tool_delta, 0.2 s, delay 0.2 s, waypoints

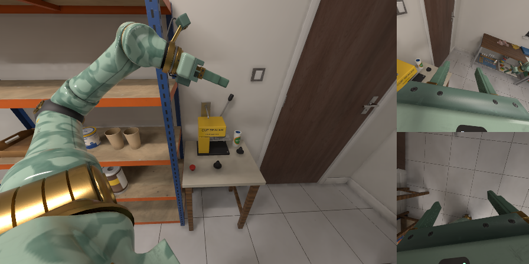R 625 491 -116, 25 95 18, 43 6 -90, 110. L 57 78 394, 89 39 22, 25 -2 -97, 60. Base. Head 46 33. Camera 704, 0 54 84, 100 0 0

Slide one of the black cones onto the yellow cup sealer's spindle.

R500499499500501501500 L500499499502500501500 B547473606
